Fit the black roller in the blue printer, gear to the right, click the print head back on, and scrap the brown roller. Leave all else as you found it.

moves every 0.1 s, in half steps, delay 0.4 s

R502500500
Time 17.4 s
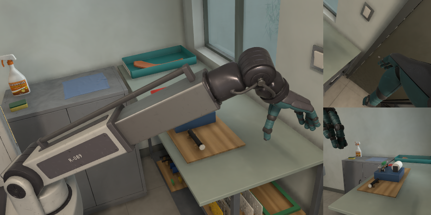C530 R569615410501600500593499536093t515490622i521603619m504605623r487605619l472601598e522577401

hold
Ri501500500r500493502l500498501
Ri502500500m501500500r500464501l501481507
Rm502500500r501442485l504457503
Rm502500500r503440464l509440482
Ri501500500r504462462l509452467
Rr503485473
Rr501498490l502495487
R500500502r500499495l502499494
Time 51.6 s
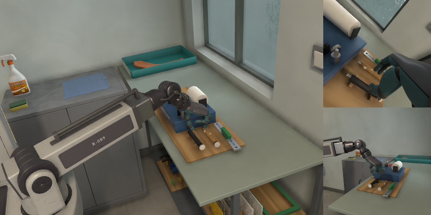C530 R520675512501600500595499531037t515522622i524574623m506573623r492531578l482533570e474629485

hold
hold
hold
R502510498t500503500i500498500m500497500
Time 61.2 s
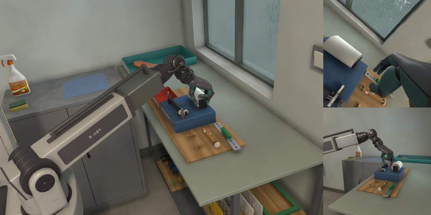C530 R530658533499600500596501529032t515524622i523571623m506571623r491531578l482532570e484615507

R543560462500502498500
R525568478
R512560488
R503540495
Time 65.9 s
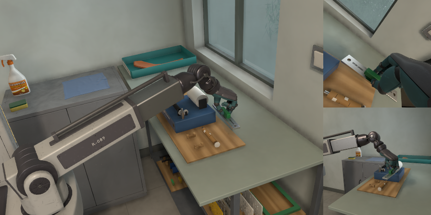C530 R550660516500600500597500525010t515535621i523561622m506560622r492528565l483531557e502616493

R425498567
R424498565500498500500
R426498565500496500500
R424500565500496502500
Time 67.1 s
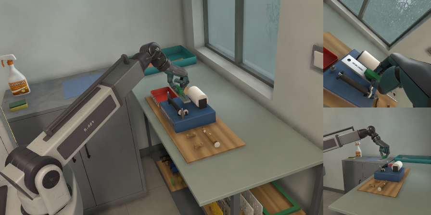C530 R504651556500600500595500530010t515535621i523561622m506560622r492529565l483531557e464608525

hold
hold
hold
R502510500
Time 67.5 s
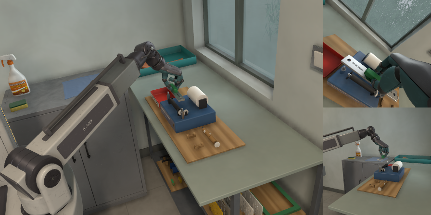C530 R500651559500600500595500531010t515535621i523561622m506560622r492529565l483531557e461608527

R502522500500498502500
R502532498500496500500
R502538498500496500500
R502538498
R502532498
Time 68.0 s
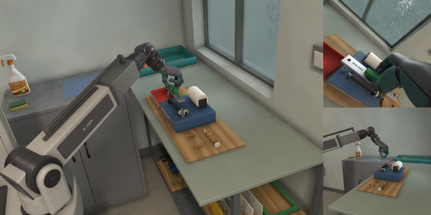C530 R500652560500600500595500532010t515535621i523561622m506560622r492529565l483531557e461609527

R502526498
R502520498t502523490i498486496m500486494
R502510498
hold
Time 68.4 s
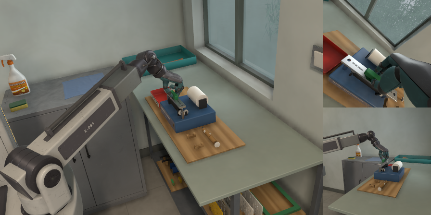C530 R500660559500600500594500534010t515535621i523561622m506560622r492529565l483531557e461616526

R502500500
hold
hold
hold
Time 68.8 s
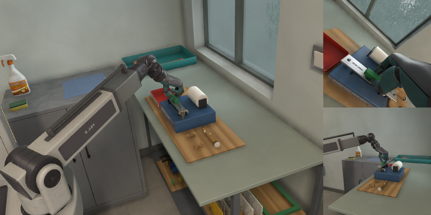C530 R500664559500600500594500534010t515534622i523560622m507559622r492529565l483531557e461619526

R502504498t505539477i497480492m498480489l500500502
R502510498t510552459i496470486m497471481
R502514500t511552457i497468485m498471480l500500501
R502520498t512552457i499467484m499470479
R502526500i496468484
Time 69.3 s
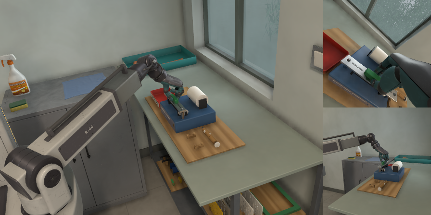C530 R500664559500600500594500534010t515534622i523559622m507559622r492529565l483531557e461620526

R502530502t511552454m498470480l501500500
hold
hold
R502518500
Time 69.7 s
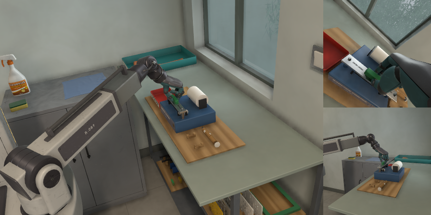C530 R500665559500600501594499534009t515535621i522559622m506559622r492529565l483531557e461621526

R500510500
R500502500
R500494500
R500494500
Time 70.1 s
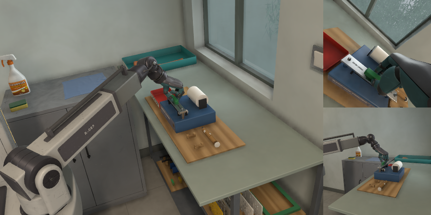C530 R500666559501600501594499534009t515535621i523558622m506558622r492529564l483531557e461621526

R500494500
hold
hold
R500498500t504533483i497484494m499484492
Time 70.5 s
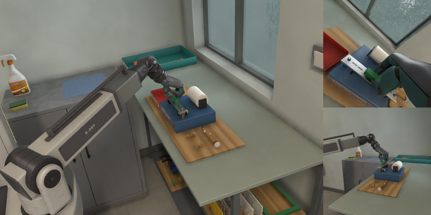C530 R500665559500600500594500533009t515534621i523558622m506558622r492529564l483531557e461621526

R500500500t499500500i500499500m500499500r500500499
Rt500499500i501500500m499500500r500500501
R500502500i501500500m499500499r499500500
Rt500500499i499500500m499500499r500500499
Rt500500499i499501500m499501499r500500499
Rt500496499i500504500m499505500r500500501l500500501
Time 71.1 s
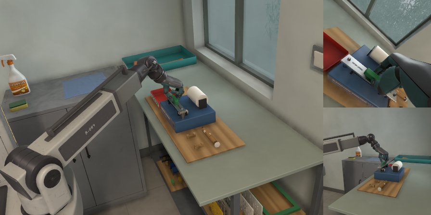C530 R500665559500600500594500533012t515533621i523560622m508559623r492529564l483531557e461621526

Rt500494500i501507500m500508500r499501505l500499505
R502498500t500497501m500507501r499501506l500500508
R504490499t500496501i500507500m500507500l500500506
R504478497t500495501i500507500m500507500r500501503l500502508
R505462495m500505500r500501503
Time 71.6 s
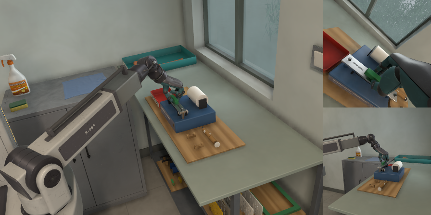C530 R500666559500600500594500534016t515531621i523562623m506562622r492529565l483531557e461621526

R509454491i500502500m500502500r500501503
R521464475r499501503
R534480457r499501503l500501502
R550490438r500500502l500501502
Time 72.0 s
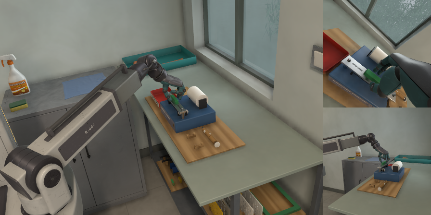C530 R500663559500600500594500534031t515525621i523571623m506572622r492530572l482530564e461619526

R560498425500502500500r500500501l500501502
R563502418
R563500418
R563500418500502500500
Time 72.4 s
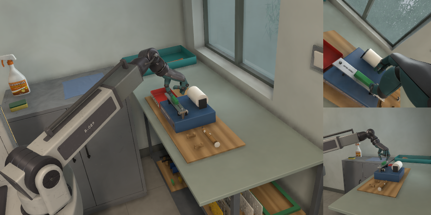C530 R504656554500600500594500534036t515522622i524573623m506574622r491531577l482532569e464612522

R563506418
R560520423
R555538432
R541562448
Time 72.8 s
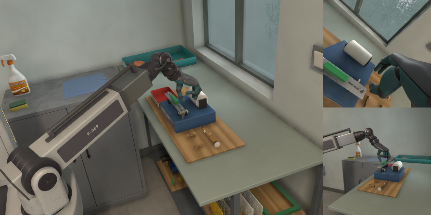C530 R517655537500600500594500533036t515522622i524573623m506574622r491531578l482532570e475612508

R527578466498502500500
R514578482
R505570493
R502550498
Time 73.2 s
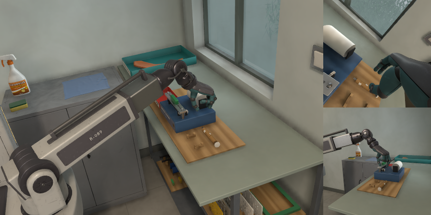C530 R530660521500600501595500532036t515522622i524573623m506574622r491532578l482532570e485616494

R500530500
R500512500
hold
hold
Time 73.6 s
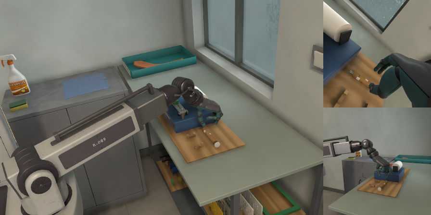C530 R534676516499600500595501532036t515522622i524573623m506574622r491532578l482532570e488630491

hold
hold
R502512498t500503500i500498500m500498500
R502524498t500504500i500497500m500496500
R504534497
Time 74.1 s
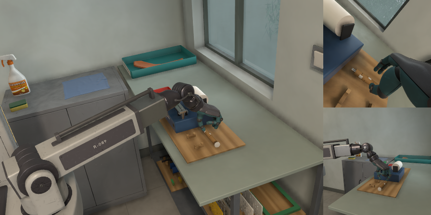C530 R533680516499600500595501532036t515522622i524573623m506574622r491532578l482532570e487633491

R504542497i500501500m500500501
R502538498t501510497i500497499m500497499r500499497l501500499
R502526498502498500500t500500501i500499500m500499500r500500499l501500501
R502514500t500505499i500498500m500497499l501500500
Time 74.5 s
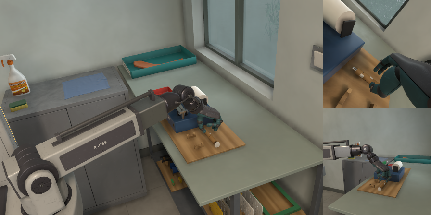C530 R534684516500600500595501532031t515525622i523571623m506571622r491532578l482532570e487635491

R502504500500500500500t501513496i499494499m500493498r500499496l501499497
Rt500497501i500501501m500500501r500499500l500500501
R502500498t500495502i500500501m500499502r500500501
Rt500502500m500499500r500500501l500501502
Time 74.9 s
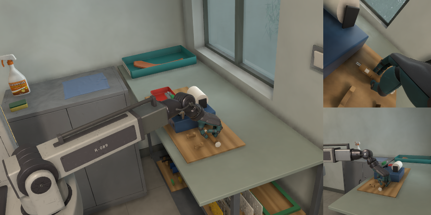C530 R534691516500600500595500532025t515529621i523569622m506569622r491531578l482532570e488641490

Rt502518494i499492498m500492497r500499496l501500497
Rt503528488i499487496m499486494l502499496
Rt502523490i499488497r500499496l502499496
Rt502521491m499487495r500499496l502500496
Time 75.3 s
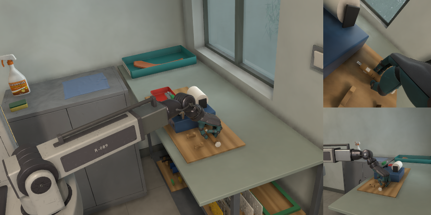C530 R534691516500600500595500532023t515530622i523569623m506567623r491531578l482532570e488642490

Rr500499496l501499496
Rr500499496l501499496
Rr500499496l501499496
Rr500499496
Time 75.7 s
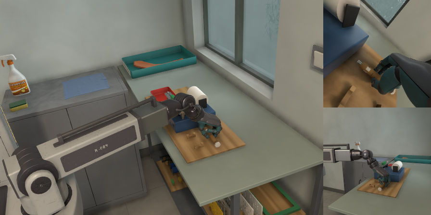C530 R534691516500600500595500532014t516536620i523566622m506565622r492530574l483531565e488642490

Rr500499496l500500498
R502494500r500500496
R502484500
R502464498r500500497l500501499
R502440498
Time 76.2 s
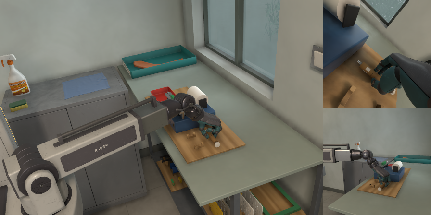C530 R534691516500600500595500532014t516536621i523566623m505565622r492528569l484530560e488642490

R502418500
R502402502r500501498
R497398510
R489404526500500500500
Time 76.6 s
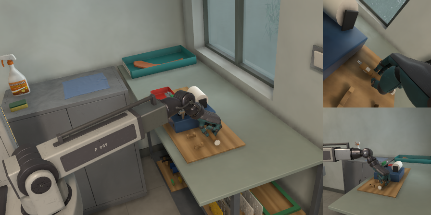C530 R534687516500600500595500532014t516536621i523566623m505565622r492528566l483530558e488639490

R478422547
R467446569
R460470586
R457490593
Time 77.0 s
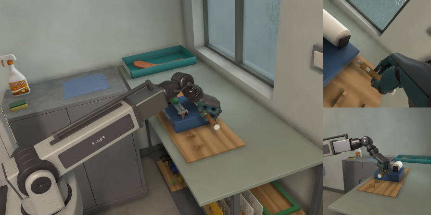C530 R533667517500600500595500532014t516536621i523566623m505565622r492529565l483531557e488622491

R455500597
R455500597t501522490r500500498l501500500
R455500595
R455500595
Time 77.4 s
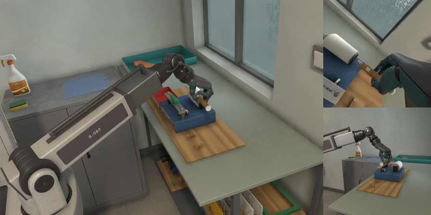C530 R526654532500600500595500532014t516536621i523566623m505565622r492529565l483531557e482611504

R455500593
R455500595
R455498595
R455498595500502500500
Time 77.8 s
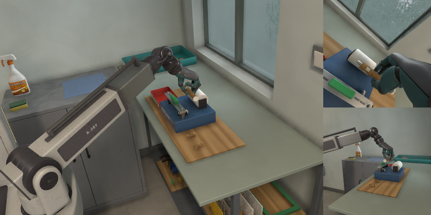C530 R516654553500600500595500532014t515536621i523566623m505565622r492529564l483531556e474611523

R455500595
R455500595
R457502595
R457508593
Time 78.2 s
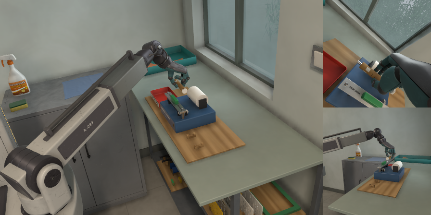C530 R505654575500600500595500532014t515536621i523565623m505565622r492529564l483531556e466611542

R461528582
R470552563
R481568539
R492574517
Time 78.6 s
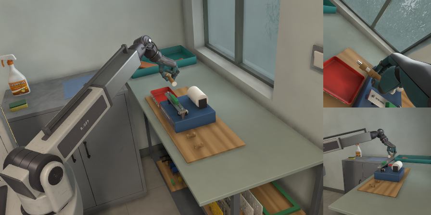C530 R495654596500600499595500531014t515536621i523565623m505565622r492529564l483531556e458610562

R501564504
R502544500
R502522498
hold
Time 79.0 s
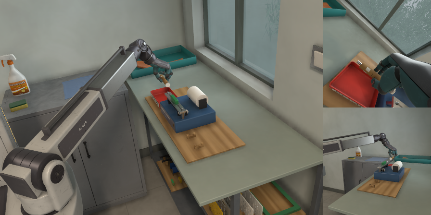C530 R487665611500600499595500531014t515536621i523565623m505565622r492529564l483531556e452619575

hold
hold
hold
hold
